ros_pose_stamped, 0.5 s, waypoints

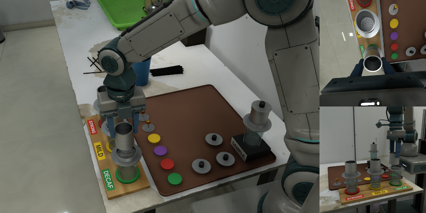R 367 340 181, 0 0 -100, 0 -100 0, 51. Camera -229 427 743, 74 -23 -63, -29 -96 2
pose: {position: {x: 0.3668, y: 0.3399, z: 0.1813}, orientation: {x: 1.000, y: 0.002, z: 0.000, w: 0.000}}
gripper: {position: 0.0511}

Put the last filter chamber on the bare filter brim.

pose: {position: {x: 0.3578, y: 0.3399, z: 0.1768}, orientation: {x: 1.000, y: 0.002, z: 0.000, w: -0.001}}
gripper: {position: 0.0473}
